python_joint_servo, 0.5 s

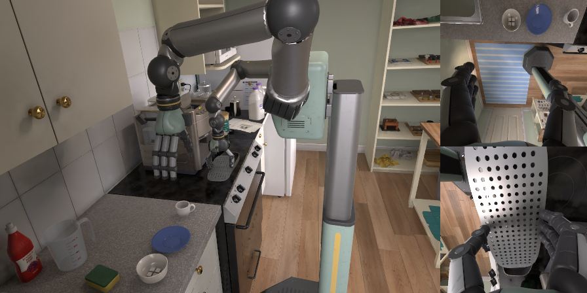R joints 89 30 -115 110 -68 -10 159, 442 -153 91, 0 -1 -100, 99 15 0, 87, tips 0 -53 146, 23 52 147, 0 52 147, -23 52 147. L joints 20 134 -14 123 -73 40 -154, 319 466 440, 0 0 -100, 0 -100 0, 126, tips 0 76 145, 23 -74 147, 0 -74 147, -23 -74 147. Torso joints 931. Base. Camera -53 1098 790, 33 -85 -41, -94 -33 -9
right.servo_j([1.556, 0.524, -2.003, 1.919, -1.179, -0.170, 2.783])
right.gripper.move(0.087)
right.move_thumb(0.000, -0.053, 0.146)
right.move_index(0.023, 0.052, 0.147)
right.move_middle(0.000, 0.052, 0.147)
right.move_ring(-0.023, 0.052, 0.147)
left.servo_j([0.348, 2.333, -0.241, 2.153, -1.281, 0.699, -2.685])
left.gripper.move(0.126)
left.move_thumb(0.000, 0.076, 0.145)
left.move_index(0.023, -0.074, 0.147)
left.move_middle(0.000, -0.074, 0.147)
left.move_ring(-0.023, -0.074, 0.147)
torso.move(0.931)
base.move(0.000, 0.000, 0.000)

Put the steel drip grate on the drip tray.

right.servo_j([1.572, 0.580, -2.026, 1.945, -1.167, -0.177, 2.906])
right.gripper.move(0.072)
right.move_thumb(0.000, -0.024, 0.144)
right.move_index(0.023, 0.037, 0.147)
right.move_middle(0.000, 0.037, 0.147)
right.move_ring(-0.023, 0.038, 0.148)
left.servo_j([0.347, 2.339, -0.238, 2.146, -1.285, 0.707, -2.693])
torso.move(0.927)
